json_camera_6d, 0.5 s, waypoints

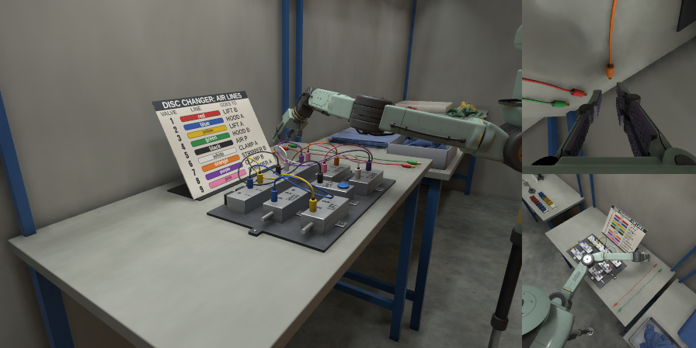R 77 -147 1393, -46 52 72, -88 -20 -42, 24. Base. Camera 362, -2 -95 -31
{"arm": {"position": [0.077, -0.147, 1.393], "rotation": [0.073, 0.832, -0.550, -0.885, -0.200, -0.421], "gripper": 0.024}, "base": [0.000, 0.000, 0.000]}

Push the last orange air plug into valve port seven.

{"arm": {"position": [0.067, -0.122, 1.399], "rotation": [0.051, 0.855, -0.517, -0.884, -0.202, -0.421], "gripper": 0.024}, "base": [0.000, 0.000, 0.001]}
